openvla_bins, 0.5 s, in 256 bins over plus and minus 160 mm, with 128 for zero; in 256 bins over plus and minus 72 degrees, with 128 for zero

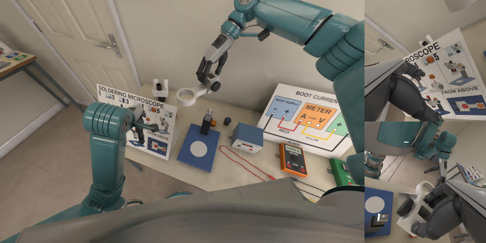R 107 -166 470, -1 57 82, -84 45 -31, 38, tips 16 20 125, 23 73 126, 5 73 126. L -154 22 477, 0 57 82, 16 81 -56, 96, tips 15 12 123, 21 -106 124, 4 -106 125. Base. Camera 647, 0 -57 -82

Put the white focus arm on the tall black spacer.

143 179 147 128 98 83 60 130 129 127 128 128 128 128 128 127 128 128 128 128 128 128 255 128 128 128 128 128 128 128 128 128 128 128 128
